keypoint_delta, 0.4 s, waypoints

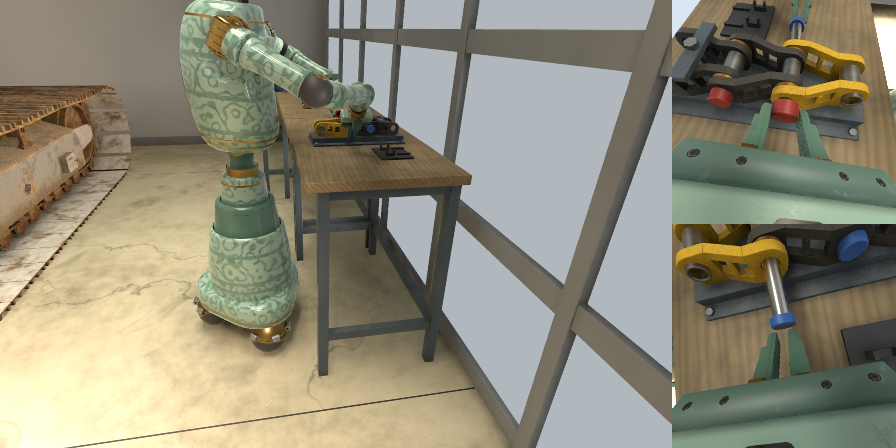R 67 366 1545, -11 80 59, 98 0 18, 12. L 17 332 1794, 26 62 -74, -97 17 -19, 32. Base. Camera 1281, 1 44 90, 100 -2 0

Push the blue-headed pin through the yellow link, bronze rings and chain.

R498500515500501498500502498 L500500500510498502490501498 B500500500
